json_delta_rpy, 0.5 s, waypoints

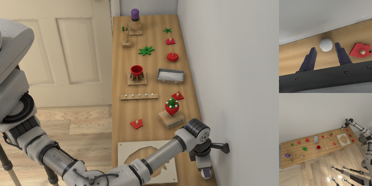R 862 159 66, 25 8 -97, 32 -95 0, 48. Base. Camera 855 -530 1133, -23 65 -72, 94 33 -1

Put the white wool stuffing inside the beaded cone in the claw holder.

{"arm": {"position": {"x": 3.6, "y": 0.7, "z": -29.4}, "rotation": {"roll": 0.1, "pitch": -0.5, "yaw": 0.9}}}
